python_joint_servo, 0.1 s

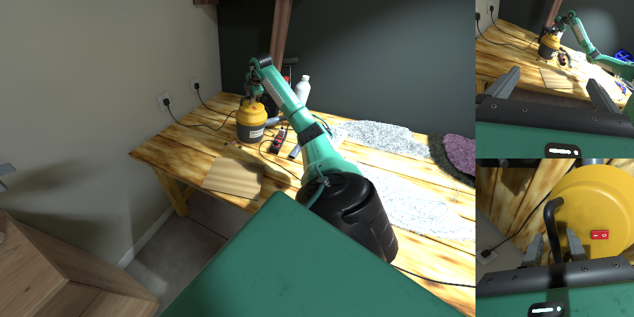R joints 47 60 -11 76 -132 94 103, 638 -703 982, 41 -21 -89, -82 35 -46, 38. L joints 43 24 -9 105 -75 80 -20, 580 118 1104, 5 -99 -13, -96 -8 27, 110. Torso joints 553. Camera 111 -61 1348, 49 -52 -70, -72 -69 0
right.servo_j([0.821, 1.056, -0.189, 1.327, -2.301, 1.644, 1.800])
right.gripper.move(0.038)
left.servo_j([0.744, 0.412, -0.157, 1.827, -1.316, 1.402, -0.348])
left.gripper.move(0.110)
torso.move(0.553)

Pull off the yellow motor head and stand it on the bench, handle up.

right.servo_j([0.822, 1.056, -0.189, 1.328, -2.300, 1.647, 1.801])
right.gripper.move(0.000)
